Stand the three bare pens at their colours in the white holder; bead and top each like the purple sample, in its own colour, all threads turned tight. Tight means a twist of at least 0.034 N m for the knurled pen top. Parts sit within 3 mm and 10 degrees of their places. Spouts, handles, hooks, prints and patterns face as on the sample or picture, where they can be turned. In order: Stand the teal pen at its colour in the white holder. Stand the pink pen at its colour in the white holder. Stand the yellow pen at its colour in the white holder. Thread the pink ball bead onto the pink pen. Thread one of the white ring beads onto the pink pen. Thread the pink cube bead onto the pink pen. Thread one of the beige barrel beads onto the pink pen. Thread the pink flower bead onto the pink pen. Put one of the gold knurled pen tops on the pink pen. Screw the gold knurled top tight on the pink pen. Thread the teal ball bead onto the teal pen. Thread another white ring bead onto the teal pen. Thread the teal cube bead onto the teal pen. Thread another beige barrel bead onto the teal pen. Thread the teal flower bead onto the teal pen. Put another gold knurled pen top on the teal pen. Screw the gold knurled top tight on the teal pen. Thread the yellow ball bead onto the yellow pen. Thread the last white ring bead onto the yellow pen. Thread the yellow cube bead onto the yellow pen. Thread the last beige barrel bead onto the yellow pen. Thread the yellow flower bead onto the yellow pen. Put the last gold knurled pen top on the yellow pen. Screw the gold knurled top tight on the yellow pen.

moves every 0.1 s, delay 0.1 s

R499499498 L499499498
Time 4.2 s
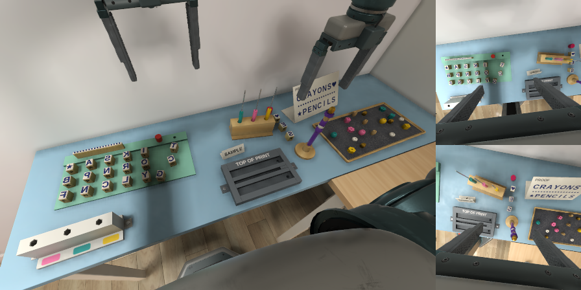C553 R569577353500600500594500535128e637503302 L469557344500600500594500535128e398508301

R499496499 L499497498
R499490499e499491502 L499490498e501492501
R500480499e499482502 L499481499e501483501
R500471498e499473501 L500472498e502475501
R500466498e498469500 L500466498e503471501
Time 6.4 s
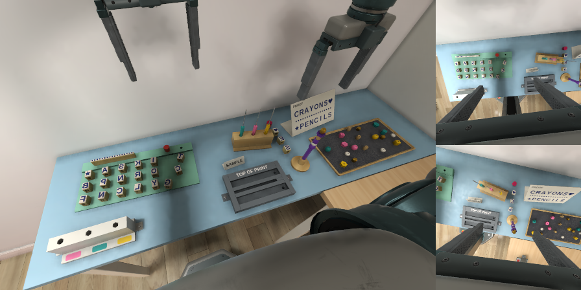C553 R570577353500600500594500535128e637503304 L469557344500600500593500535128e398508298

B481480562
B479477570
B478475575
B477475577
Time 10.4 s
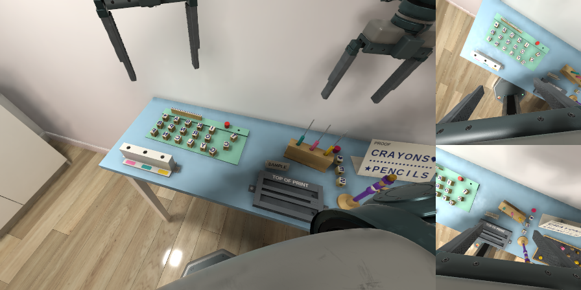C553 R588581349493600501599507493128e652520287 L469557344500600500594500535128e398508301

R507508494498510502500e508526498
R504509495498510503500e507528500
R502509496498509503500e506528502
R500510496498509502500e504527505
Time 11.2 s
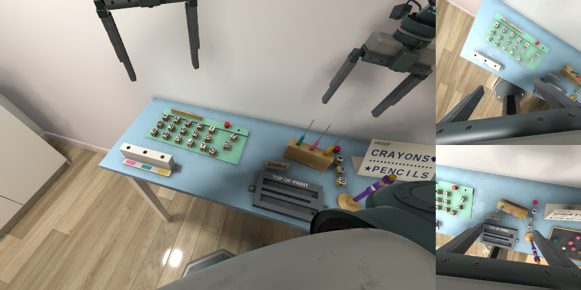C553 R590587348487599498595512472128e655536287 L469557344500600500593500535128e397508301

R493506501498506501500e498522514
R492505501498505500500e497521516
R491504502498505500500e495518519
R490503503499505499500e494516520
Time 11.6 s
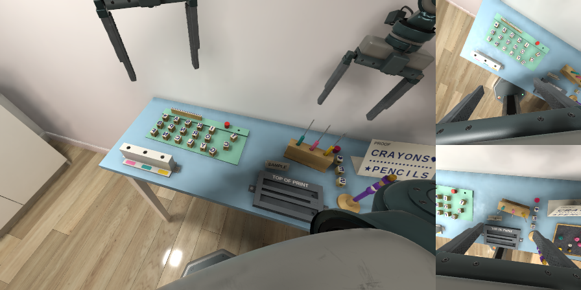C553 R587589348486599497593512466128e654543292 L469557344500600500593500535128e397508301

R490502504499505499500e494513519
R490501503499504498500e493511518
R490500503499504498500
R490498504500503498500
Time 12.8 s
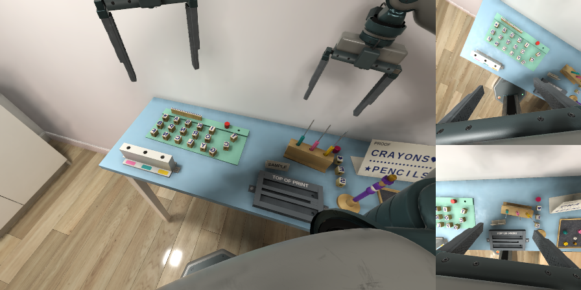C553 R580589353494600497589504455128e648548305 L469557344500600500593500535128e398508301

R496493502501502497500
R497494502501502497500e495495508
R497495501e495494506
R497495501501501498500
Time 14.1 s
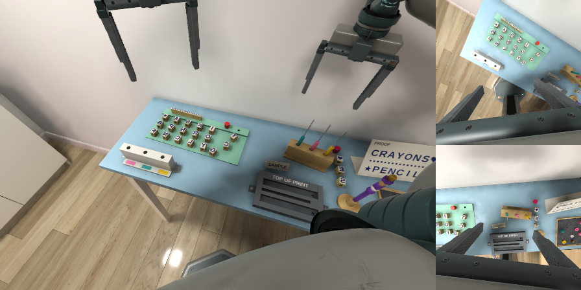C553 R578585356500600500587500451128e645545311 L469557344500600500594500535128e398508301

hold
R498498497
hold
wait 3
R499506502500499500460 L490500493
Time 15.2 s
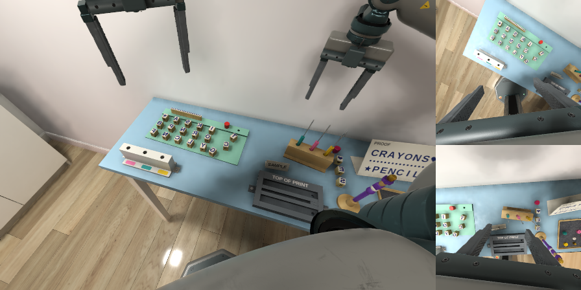C553 R578593358500600500588500452057e645547311 L460558338500600500593500535128e388509296

R499530499501498500473 L438503461e445497456
R500518498 L438502460e446504455
L437503460e448510455
R500502499500500500500 L437503461e450513453
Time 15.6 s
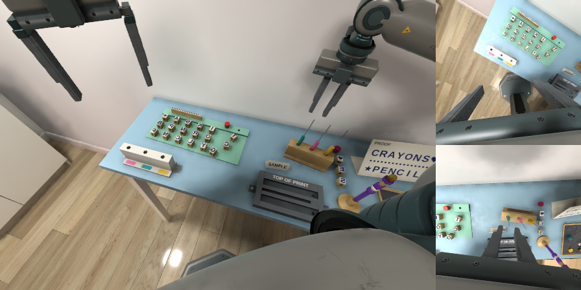C553 R578601358500600500589500454030e646548309 L440559326500600501594500535128e370509281

L436503461e452515450
L437503461e455517448
L437503460e458519446
L437503460e461520443
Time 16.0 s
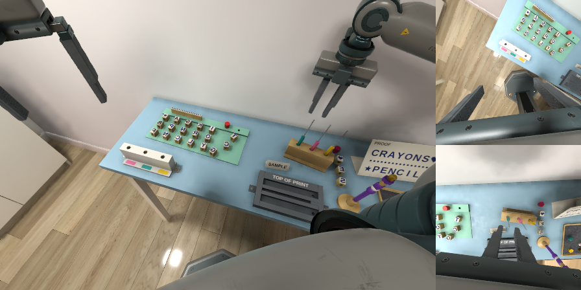C553 R578601358500600500589500454030e647548309 L420560314500600501594499535128e354514263

L437503460e464521441
L437503460e469516437
L437503460e473513433
L437504460e477516434
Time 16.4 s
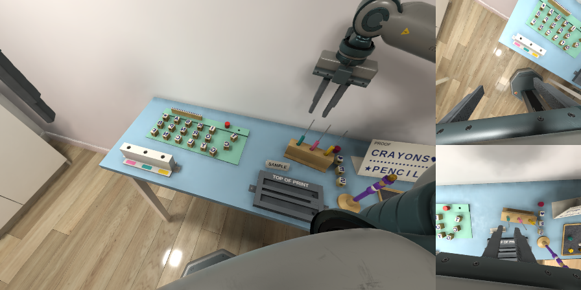C553 R578601358500600500589500454030e647548309 L399561301500600500594499535128e343520242

L437504461e481520437
L437503461e484524440
L437503462e488524443
L439503462
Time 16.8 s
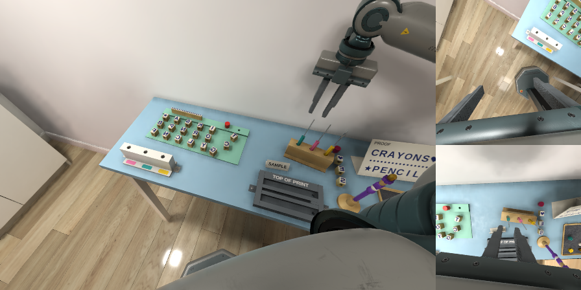C553 R578601358500600500589500454030e647548310 L379563289501600500594499535128e337527221

L444503464
L454502470
L466502478
L480501487
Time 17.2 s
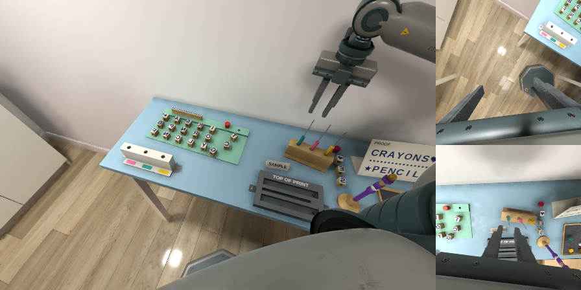C553 R578601358500600500589500454030e647548310 L364564279501600500594499535128e336533209

hold
hold
hold
hold
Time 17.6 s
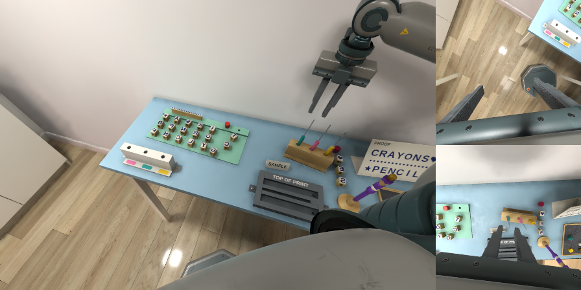C553 R578601358500600500589500454030e647548310 L360564277500600500594500535128e336535205

hold
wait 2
R501499499 L501498498
hold
hold
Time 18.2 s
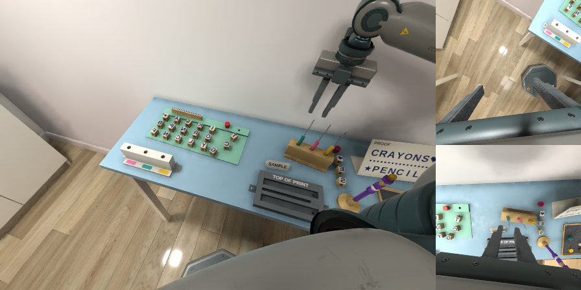C553 R578601358500600500589500454030e647548310 L360564277500600500593500535128e336534205

L500499498
hold
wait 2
R500508500
R499518500
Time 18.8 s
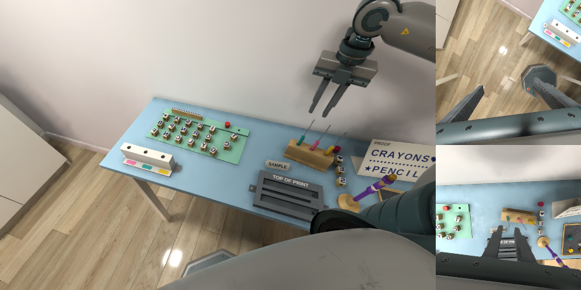C553 R578601358500600500589500454030e647548310 L360564277500600500593500535128e336535205

R499530500
R499538500
R500544499500499500500
R500547498
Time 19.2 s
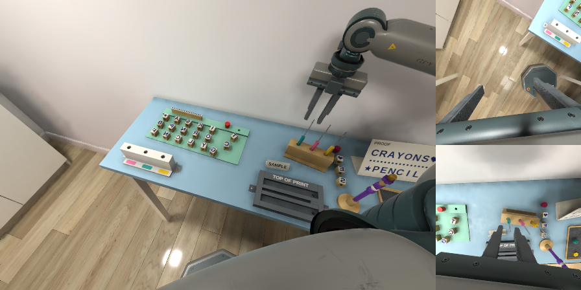C553 R578613359500600500589500454030e647550310 L360564277500600500593500535128e336535205

R500547498
R500546499
R500543499
R501539499e498504504
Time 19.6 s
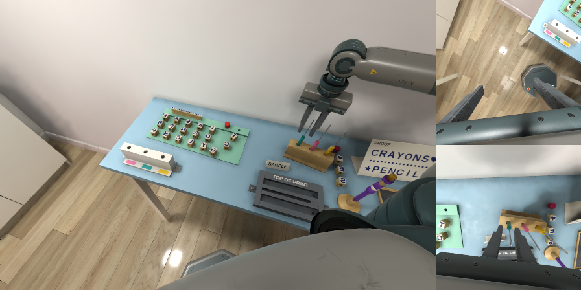C553 R578628359500600499589500455030e647553310 L360564277500600500593500535128e336535205

R501530499
R501521499
R500512499
hold
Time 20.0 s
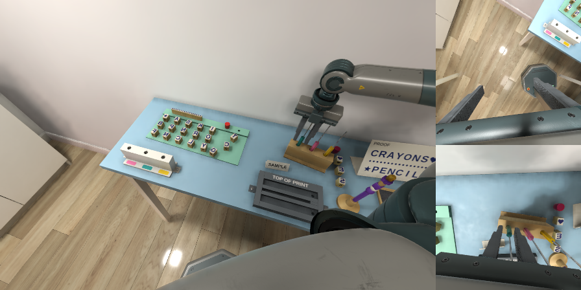C553 R578638359500600499589500455030e646554311 L360564277500600500594500535128e336535205

hold
hold
hold
R501499499500500500479
hold
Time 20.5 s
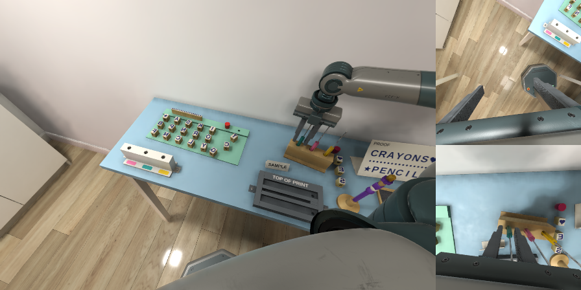C553 R578638359500600500589500455028e646554311 L360564277500600500593500535128e336535205

hold
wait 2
R500499499501500500496
hold
hold
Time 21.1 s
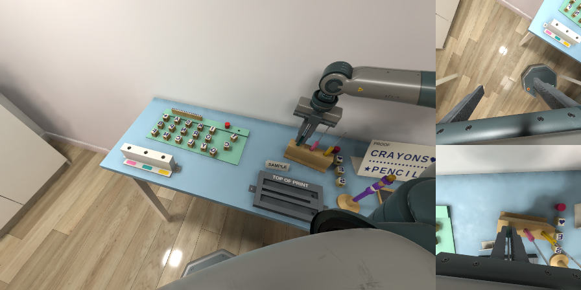C553 R578638359500600500589500455011e646554311 L360564277500600500593500535128e336535205

hold
R500490499
R500480499
R500469499
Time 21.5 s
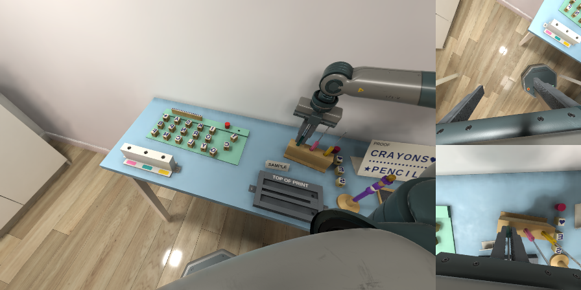C553 R578637359500600500589500455011e646554310 L360564277500600500593500535128e336535205

R500461499
R496449498
R487441498
R465447496499499500500e482490529 Le500501501
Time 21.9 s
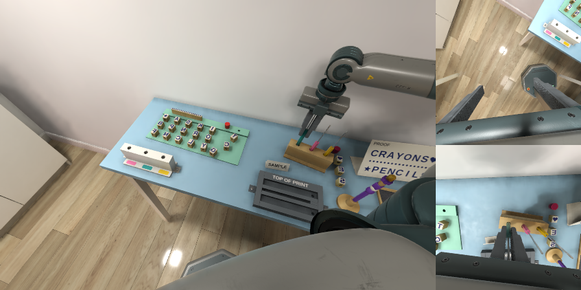C553 R577624359500600501589500454011e647552310 L360564277500600500593500535128e336535205

R442461495499498500500e467490548
R424478494499497500500
R415490493500497500500
R412497492500497500500
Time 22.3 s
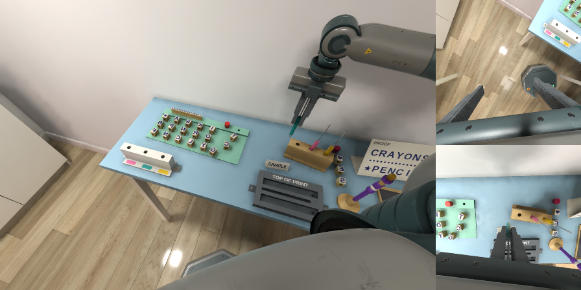C553 R559611358500600500590500456011e634548327 L360564277500600500593500536128e336534205

R411499491500497500500e431497564
R412499491500497501500e424494559
R412499491500497501500
R412499492500497501500
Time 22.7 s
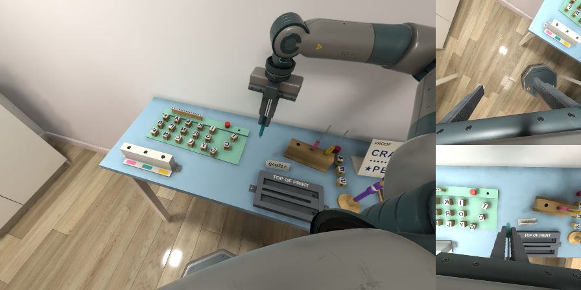C553 R530610355501600500591499459011e610547347 L360564277500600500593500535128e336534205

R412499492500496501500
R412499492
R413499492500497501500e411497527
R413499492501497501500
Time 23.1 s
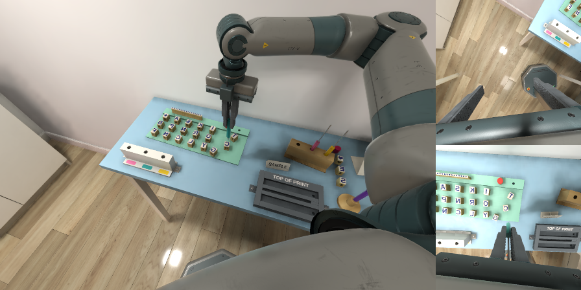C553 R501610352501600499593499463011e581546359 L360564277500600500593500535128e337534204

R413499492501496501500
R413499492
R413500492500497501500
R413500492500497501500
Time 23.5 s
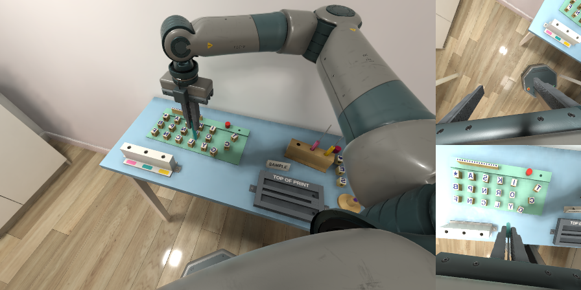C553 R472610350501600500594499466011e552545363 L360564277500600500593500535128e337534205

R414500493500496502500
R420501493501497502500
R429502494501497502500
R447506496
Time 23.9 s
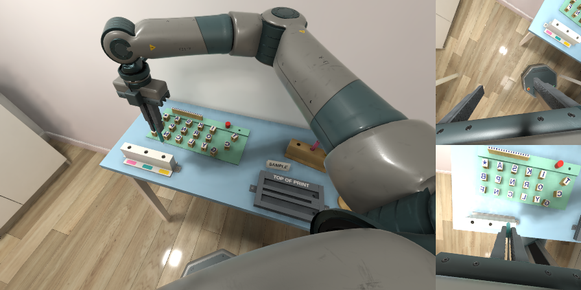C553 R444611347501600499595499470011e525546358 L360564277500600500593500535128e337534205

R465508498
R483507500501499501500
R494504500
hold
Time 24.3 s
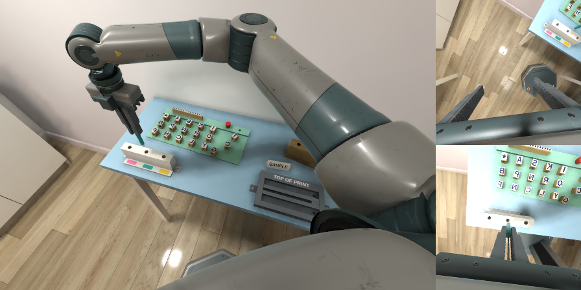C553 R432613346500600500596500471011e517547356 L361564277500600500593500535128e337534205

hold
hold
hold
hold
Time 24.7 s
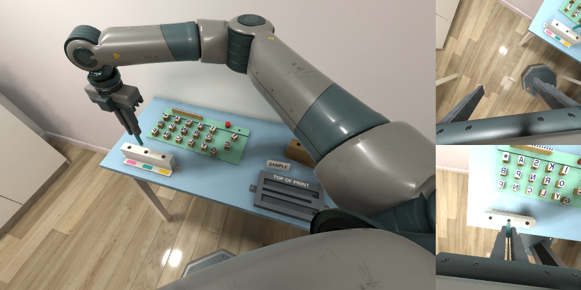C553 R432613346500600500596500471011e517548356 L361564277500600500594500535128e337534205

R503499500
hold
hold
R502499500
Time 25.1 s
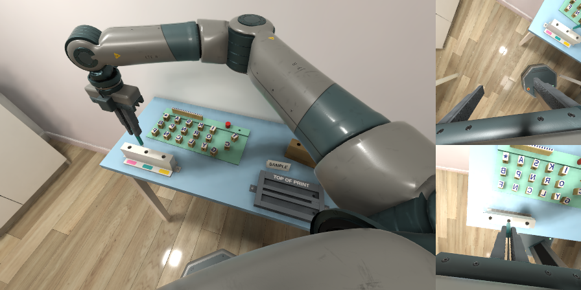C553 R432613347500600500596500471011e517548356 L361564277500600500593500535128e337534205

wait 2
R503507499
R503514499
R503521499
R502522499
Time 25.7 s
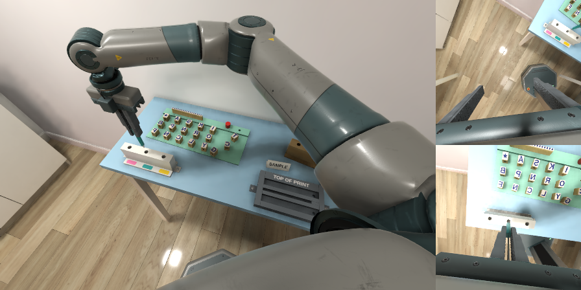C553 R432616347500600500596500471011e517550356 L361564277500600500593500535128e337534205

R502520499
R502516499
R502512499
R502512499
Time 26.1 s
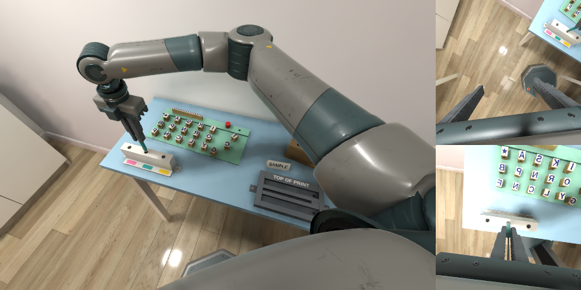C553 R432622347500600500596500471011e517553356 L361564277500600500593500535128e337534205

R501517499
R501522499
R502526500
R502526500
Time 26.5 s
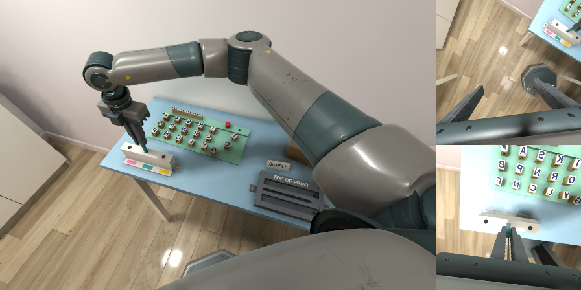C553 R432628346500600500596500471011e517556356 L361564277500600500593500535128e337534205

R502522500
R502515500
hold
R502503500
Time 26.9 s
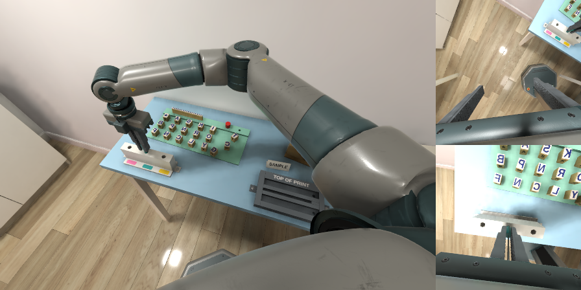C553 R432636346500600500596500472011e517561355 L361564277500600500593500535128e337534205

hold
hold
hold
R502499500500500500519
hold
